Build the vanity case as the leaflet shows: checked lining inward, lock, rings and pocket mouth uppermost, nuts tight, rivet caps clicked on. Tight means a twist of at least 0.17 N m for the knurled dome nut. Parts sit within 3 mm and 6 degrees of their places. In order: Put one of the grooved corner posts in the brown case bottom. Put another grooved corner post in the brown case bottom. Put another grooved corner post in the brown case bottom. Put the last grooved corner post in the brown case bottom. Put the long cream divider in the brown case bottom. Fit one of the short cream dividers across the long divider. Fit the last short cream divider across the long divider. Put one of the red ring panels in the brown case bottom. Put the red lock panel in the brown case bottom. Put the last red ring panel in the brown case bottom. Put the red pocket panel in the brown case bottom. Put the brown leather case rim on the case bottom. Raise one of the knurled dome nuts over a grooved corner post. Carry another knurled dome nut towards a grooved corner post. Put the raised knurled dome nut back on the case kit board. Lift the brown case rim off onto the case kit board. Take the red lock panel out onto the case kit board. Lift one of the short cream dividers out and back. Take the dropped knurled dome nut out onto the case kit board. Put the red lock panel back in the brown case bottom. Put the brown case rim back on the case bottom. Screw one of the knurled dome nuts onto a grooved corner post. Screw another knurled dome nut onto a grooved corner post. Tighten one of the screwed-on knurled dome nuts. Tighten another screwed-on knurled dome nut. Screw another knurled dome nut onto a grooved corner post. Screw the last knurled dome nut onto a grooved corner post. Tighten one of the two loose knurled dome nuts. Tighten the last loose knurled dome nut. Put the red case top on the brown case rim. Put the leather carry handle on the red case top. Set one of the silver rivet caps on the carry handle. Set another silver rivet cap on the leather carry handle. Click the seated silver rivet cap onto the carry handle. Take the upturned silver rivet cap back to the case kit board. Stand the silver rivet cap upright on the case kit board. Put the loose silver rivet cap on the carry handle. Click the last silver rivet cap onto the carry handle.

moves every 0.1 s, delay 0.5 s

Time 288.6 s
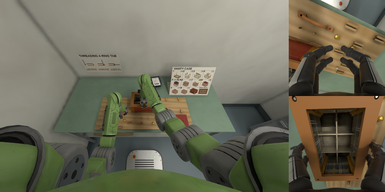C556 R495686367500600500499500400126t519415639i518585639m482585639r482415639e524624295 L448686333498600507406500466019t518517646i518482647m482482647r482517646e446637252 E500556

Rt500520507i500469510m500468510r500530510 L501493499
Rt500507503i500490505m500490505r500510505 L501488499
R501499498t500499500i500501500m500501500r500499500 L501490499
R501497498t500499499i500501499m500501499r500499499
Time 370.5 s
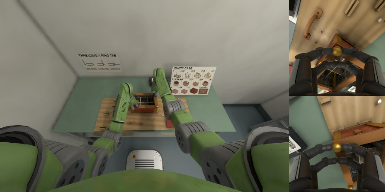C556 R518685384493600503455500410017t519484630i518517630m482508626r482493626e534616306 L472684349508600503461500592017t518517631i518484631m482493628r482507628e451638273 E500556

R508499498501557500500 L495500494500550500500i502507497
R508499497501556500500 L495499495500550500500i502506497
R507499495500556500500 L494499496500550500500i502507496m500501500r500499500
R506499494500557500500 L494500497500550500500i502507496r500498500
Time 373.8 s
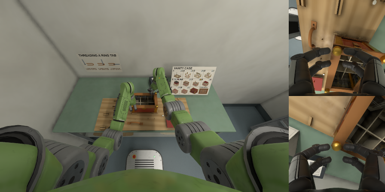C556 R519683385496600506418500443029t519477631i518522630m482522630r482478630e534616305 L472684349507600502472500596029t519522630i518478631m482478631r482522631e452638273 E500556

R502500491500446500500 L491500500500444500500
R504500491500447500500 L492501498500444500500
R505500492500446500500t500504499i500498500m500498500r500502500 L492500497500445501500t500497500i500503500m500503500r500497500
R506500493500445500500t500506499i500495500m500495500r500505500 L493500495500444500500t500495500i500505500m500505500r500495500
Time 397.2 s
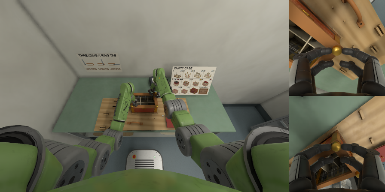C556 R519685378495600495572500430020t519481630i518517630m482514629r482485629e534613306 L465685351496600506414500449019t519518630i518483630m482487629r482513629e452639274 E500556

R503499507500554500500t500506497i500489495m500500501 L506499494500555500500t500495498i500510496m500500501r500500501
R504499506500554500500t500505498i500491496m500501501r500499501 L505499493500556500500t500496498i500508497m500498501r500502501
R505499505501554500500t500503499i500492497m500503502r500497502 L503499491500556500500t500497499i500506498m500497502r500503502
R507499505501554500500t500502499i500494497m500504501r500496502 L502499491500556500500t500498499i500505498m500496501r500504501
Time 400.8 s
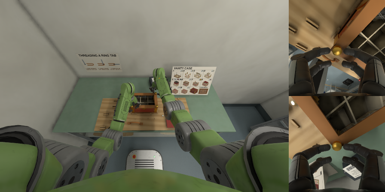C556 R525685386504600506416500554023t518482631i518521631m482520631r482481631e534616306 L471685344504600494581500558022t518518631i518480631m482481631r482519630e452637273 E500556

Rm500495500r500506500 L500500499i500499500m500505500r500495500
Rm500495500r500505500 Lm500505500r500495500
Rm500495500r500506500 Lm500505500r500495500
Rm500495500 Lm500505500r500495500
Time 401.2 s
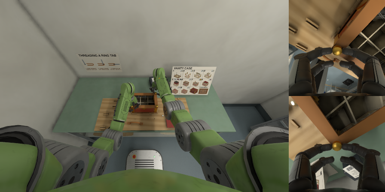C556 R525685386504600506416500554022t519481631i518519631m482514631r482487631e534616306 L471685344504600494582500558021t518519631i518482631m482486631r482513631e452637273 E500556

Rt500505498i500495498m500496497r500505497 Lt500493498i500509496m500508495r500493495
Rt500512495i500485493m500487491r500513490 Lt500487494i500518490m500515488r500485488
Rt500517491i500477487m500479484r500521483 Lt500483490i500524485m500521482r500480482
Rt500517491i500476486m500478484r500522483 Lm500519484r500481485
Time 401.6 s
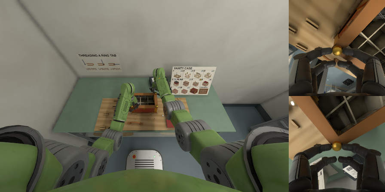C556 R525685386504600506416500554022t519481631i518519630m482508631r482493631e534616306 L471685344504600494582500558021t518519630i518482631m482492631r482508631e452637273 E500556

L500499498500501500500t500483491i500524486m500521485r500480486
R500498498500504500500i500476485 L499499498500504500500i500524485
R502499497500515500500t500516490 L498499498500514500500t500483490
R503499496501526500500 L496500497500526500500
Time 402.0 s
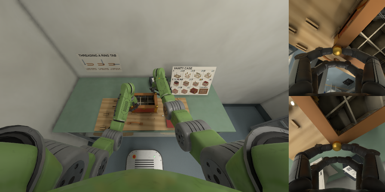C556 R525685386504600505416500554017t519484630i518517630m482506629r482496629e534616306 L471685344504600494582500558017t519517630i518484630m482495629r482505628e452637273 E500556

R503499495501532500500 L495500497500532500500
R503499494500535500500 L494500497500534500500
R502499494500535500500 L494500498500535500500
R502499494500535500500 L494500499500535500500
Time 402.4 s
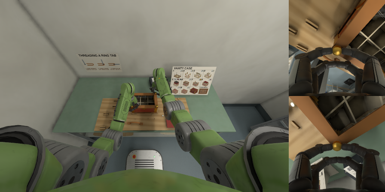C556 R525685385504600505419500558017t519485631i518517630m482506629r482496629e534616306 L470685343504600494584500554017t519516630i518483630m482495629r482505629e452637273 E500556

R501498494500535500500 L494500499500535500500
R501498494500532500500 L494500500500532500500
R501498496500520500500 L496500500500520500500
R500498498500508500500 L498500499500508500500
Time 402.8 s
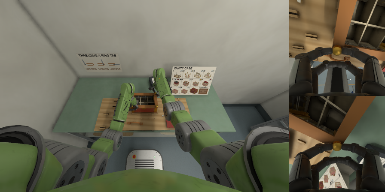C556 R526685384506600503460500592017t519485630i518517630m482506629r482496629e534617305 L468685343500600493600500503017t519516630i518483630m482495629r482505629e452636273 E500556

hold
hold
Rt499513492i500481489m500483489r500517488 L500500499500499500500t499487493i500519489m500516489r500484489
R500498500500499500500t500504498i500493497m500494497r500507497 L500499499t500496498i500507497m500506497r500494497
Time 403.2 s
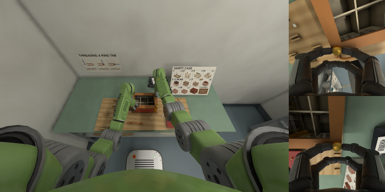C556 R527685382507600500500500600016t519485630i518517630m482506629r482496629e534618305 L466685343497600493593500463017t519516630i518483630m482495629r482505629e452635272 E500556

Rt500499500i500500501m500500501r500500501 L500499499500499500500t500501500i500500501m500500501r500500501
R501498499500499500500t500499500i500501500m500501500r500499500 L500499498500498500500t500501500i500499500m500499500r500501500
R500498499500499500500t500499499i500502500m500501499r500498499 Lt500502500i500498500m500498500r500502500
R500498499500496500500t500499499i500502499m500502499r500498499 L500499499500496500500t500502500i500498500m500498499r500502499
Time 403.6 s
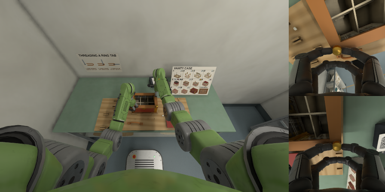C556 R527685381507600500502500600016t519484630i518517630m482506629r482496630e534618305 L466685343497600493592500460017t519516630i518483630m482495629r482505629e452635272 E500556

R499497501500484500500t500495500i500506499m500507499r500493499 L502498498500484500500t500505499i500494499m500493499r500507499
R499497503500471500500t500492500i500508500m500513500r500485500 L504498498501471500500t500509501i500491500m500486500r500514501
R498500503500463500500t499494500i500506500m500512501 L506499499501463500500t500505500i500494500r500513501
R498503503500462500500t499499500i500502500m500509501r500490501 L506502499500462500500t499500500i500499500
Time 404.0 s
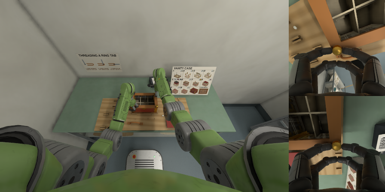C556 R527685382507600500501500600021t519482631i518519631m482508630r482494631e534618305 L466685343497600493593500462020t519518631i518482631m482493630r482507630e452635272 E500556

R499502501500475500500t499503500i500498500 L504501499500475500500i500503500
Rt500494500m500497500r500503500 Lt500507500m500503500r500497500
Rt500498500i500495500r500505500 Lt500502500i500505500m500504500r500495500
R500499499t500504500i500495500 Lt500496500i500505500m500504500
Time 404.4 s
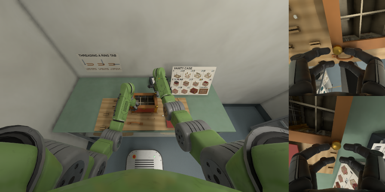C556 R526684383507600503465500594034t519475631i518525630m482518630r482482630e534617305 L468685343499600493600501498035t519526631i518475631m482482630r482518630e452635272 E500556

Rt500509499i500495500m500496500r500505500 Lt500491500i500505500m500504500r500495500
Ri500495500m500496500r500505500 L500500499i500505500m500504500r500495500
Rt500505500i500495500m500496500r500505500 Lt500495500i500505500m500504500r500495500
Ri500501500m500496500r500505500 Li500505500m500504500r500495500
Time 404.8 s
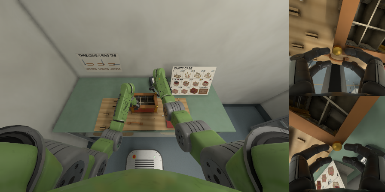C556 R526685384506600504445500583035t518472631i518523630m482519630r482481630e534617305 L469685343501600493598501520034t519528630i518478630m482481630r482519630e452636272 E500556

Rt500504500i500501500m500496500r500505500 Lt500502500i500499500m500504500r500495500
Rt500499500m500496501r500505500 Lt500502500m500504500r500495500
Rt500498500m500496500r500505500 Lm500504500r500495500
Rm500495500r500505500 Lm500504500r500495500
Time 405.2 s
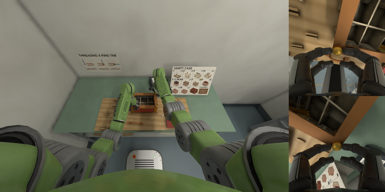C556 R526685384506600504445500584022t518481630i518519631m482515630r482486630e534617305 L469685343501600493598501520021t518519630i518483631m482485630r482514630e452636272 E500556

Rm500495500 Lm500504500
Rm500495500 Lm500505500
Rt500506498i500494497m500495497r500505497 Lt500495499i500505498m500504498r500495497
Rt500513494i500483492m500486490r500515490 Lt500488495i500516492m500513491r500486490
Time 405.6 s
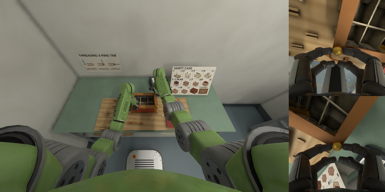C556 R526685384506600504445500584022t518482631i518520631m482510631r482492631e534617305 L469685343501600493598501520022t518520630i518482631m482490630r482508630e452636273 E500556

Rt500519490i500475485m500478482r500523481 Lt500482491i500524485m500521483r500478482
Rt500518489i500475483m500477481r500524480 Lt500482490i500525484m500523482r500476481
R500498498500501500500i500474484m500477482r500524481 L500499499500501500500t500482490
R500499498500502500500 L499499499500503500500i500526483m500524482
R500499498500507500500t500517489i500474483 L498499498500507500500
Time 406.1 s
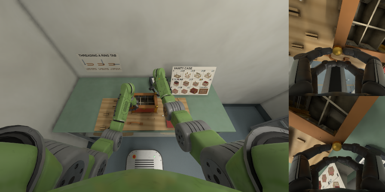C556 R526685384506600504445500584022t518481631i518519631m482507631r482494631e534617305 L469685343501600493598500520021t518520630i518482631m482493631r482506631e452636272 E500556

R501499497500512500500 L498500498500512500500
R501499497500515500500 L497500499500515500500
R501498497500516500500 L497500499500516500500
R501498497500517500500 L497500499500517500500
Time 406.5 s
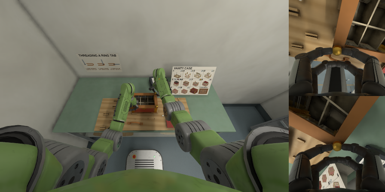C556 R526685384506600504446500584017t518485630i518518630m482506629r482496630e534617305 L469685343501600493598501519017t518516630i518483630m482493630r482505630e452636272 E500556

R501498497500517500500 L497500499500517500500
R501498496500517500500 L497500499500517500500
R501498497500517500500 L497500500500517500500e500501502
R500498497500517500500 L497500500500517500500
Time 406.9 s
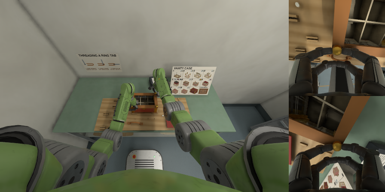C556 R526685383506600503461500592016t518485630i518517630m482506629r482496630e534617305 L468685343500600493600501502017t519516630i518484631m482493630r482505630e452635272 E500556

R500498497500516500500 L497500500500516500500
R500499497500511500500 L498500499500511500500
hold
hold
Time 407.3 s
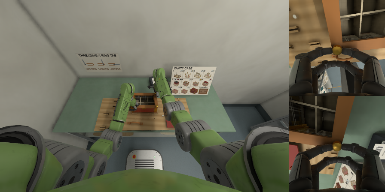C556 R527685382507600501485500599017t518485631i518517630m482506629r482496630e534618305 L467685343498600493597501478017t519516630i518484631m482493630r482505630e452635272 E500556

R499499499 L500500499
hold
Rt501510494i500486493m500487492r500513491 Lt500491495i500515492m500513491r500486491
Rt500500499i500499500m500499500r500501500 Lt500501500i500501500m500501500r500499500
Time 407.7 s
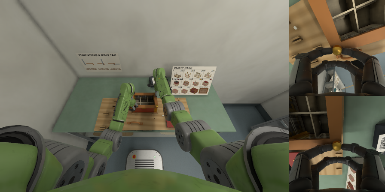C556 R527684381507600500502500600017t517485631i518517630m482506629r482496630e534618305 L466684343497600494592501460016t519516630i518484631m482493630r482505630e451635272 E500556

Rt500499500i500501500m500501500r500499500 Li500499500m500499500r500501500
Rt500498500i500502500m500501500r500499500 Lt500502500m500498500r500502500
Rt500498500i500502500m500501499r500499499 Lt500502500i500498500m500498500r500502500
Rt500498499i500502499m500502499r500498499 Lt500503500i500497501m500498500r500503500
Rt500493500i500508500m500512500r500488500 Lt500508501i500491501m500488500r500512500
Rt500493500m500513500r500485500 Lt500510502i500489501m500487500r500515500
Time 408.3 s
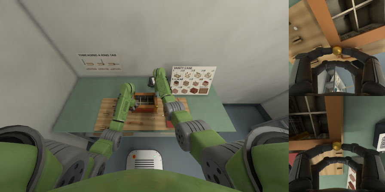C556 R527684382507600500503500600018t518483631i518518630m482507630r482495631e534618305 L466684343497600494592501461018t519517630i518483631m482493631r482505631e451635272 E500556

Rt501496500i500505501m500511501 Lt500509502i500489500
Rt501501499i500500501r500492500 Li500497500
Ri500497500 Li500503500
Rt500502500i500496500 Li500506500
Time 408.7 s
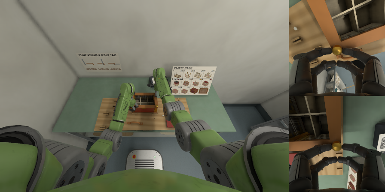C556 R527684382507600500503500600023t518481631i518520630m482509630r482493630e534617305 L466684343497600494592501460022t519520630i518481630m482490631r482508631e452635272 E500556

Rm500501500 Lt500502501
Lt499501501
hold
Lt500500501
